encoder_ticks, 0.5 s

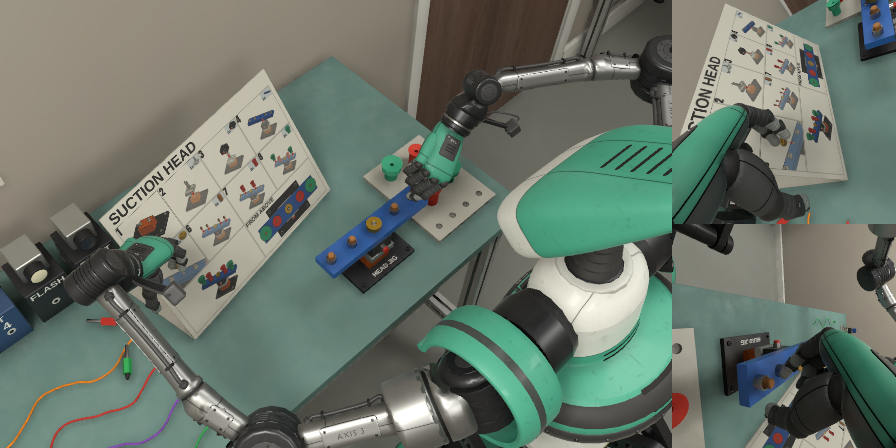R joints 99 61 -91 121 120 -52 -92, 421 -58 986, 45 33 -83, -63 78 -4, 18, tips 15 23 124, 15 69 125, 7 43 72, -10 41 63, -22 39 56. L joints 65 61 -23 74 95 -99 -52, 521 419 1051, 1 0 -100, -51 86 0, 65, tips 15 -7 125, 24 -87 126, 7 -87 125, -10 -41 66, -21 -39 59. Torso joints 236. Base. Camera -102 610 2099, 41 -37 -83, -68 -74 -1
3178,2744,1014,3420,3418,1461,999,18,15,23,124,15,69,125,7,43,72,-10,41,63,-22,39,56,2783,2744,1792,2896,3124,922,1461,65,15,-7,125,24,-87,126,7,-87,125,-10,-41,66,-21,-39,59,236,0,0,2048

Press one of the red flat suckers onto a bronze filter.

3264,2765,982,3390,3312,1452,1374,36,15,12,125,15,81,125,6,43,75,-10,41,66,-22,39,59,2775,2744,1791,2895,3124,927,1457,65,15,-7,125,24,-87,126,7,-86,125,-10,-41,66,-21,-39,59,240,0,0,2048
